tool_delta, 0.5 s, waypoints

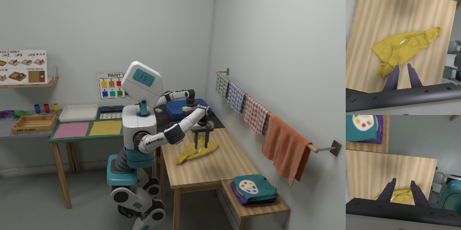R 195 821 1248, 2 100 4, -99 3 -14, 52. L 169 871 1583, 11 97 -20, -87 0 -50, 30. Base. Camera 1024, 1 44 90, 100 -2 0

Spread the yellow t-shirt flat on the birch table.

R458522525502493543497 L503463525493501532500 B500500500
